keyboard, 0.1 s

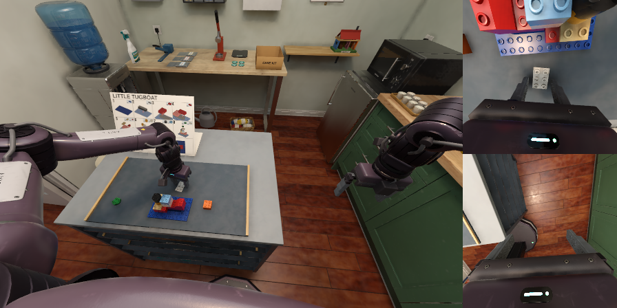R 390 463 246, 0 100 0, 99 0 -16, 110. L -225 643 395, 0 100 -1, -97 0 26, 46. Base. Camera 669, 0 75 67, 100 0 0

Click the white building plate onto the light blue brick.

L> f1 x40
